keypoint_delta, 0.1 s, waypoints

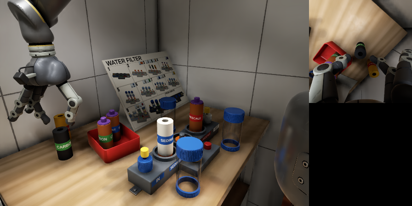R -290 226 518, 0 100 0, -98 0 17, 55, tips 0 -40 176, 30 119 162, 0 38 178, -30 119 162. Camera 1081, -1 34 94, 100 3 0

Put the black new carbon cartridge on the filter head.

R500525500505500499496499501t500499500i500506494m500500500r500506494
